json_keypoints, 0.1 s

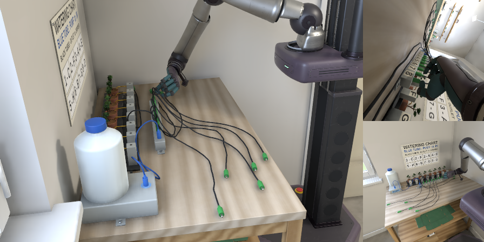R 624 -46 922, 82 43 -37, -45 89 4, 11, tips 17 29 106, 18 66 108, 6 43 74, -10 40 66, -21 39 59. Base. Camera 682 1354 1493, -9 -89 -44, -99 13 -5
{"arm": {"points": [525.5, -98.6, 966.6, 630.9, -60.2, 921.3, 616.9, -32.7, 922.5], "thumb": [17.5, 28.5, 106.3], "index": [17.7, 65.5, 107.6], "middle": [6.2, 43.3, 74.0], "ring": [-9.9, 40.4, 65.8], "little": [-20.9, 38.8, 59.3]}, "base": [0.0, 0.0, 0.000]}

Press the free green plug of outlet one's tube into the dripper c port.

{"arm": {"points": [522.4, -104.3, 990.7, 631.1, -76.6, 945.4, 620.1, -47.3, 947.7], "thumb": [17.5, 28.4, 106.3], "index": [16.9, 66.1, 107.5], "middle": [6.2, 43.4, 74.2], "ring": [-9.9, 40.6, 65.9], "little": [-20.9, 38.6, 59.8]}, "base": [0.1, -0.1, 0.000]}
